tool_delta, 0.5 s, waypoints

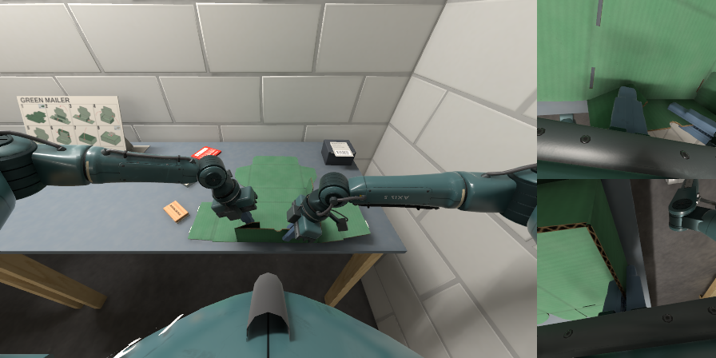R 54 467 274, -42 91 0, -1 0 -100, 3. L -56 454 312, 35 94 0, 94 -35 -1, 0. Base. Head 0 42. Camera 508, 0 67 74, 100 0 0

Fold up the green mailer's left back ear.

R500500490499488499497 L575451406511500500500 B500500500
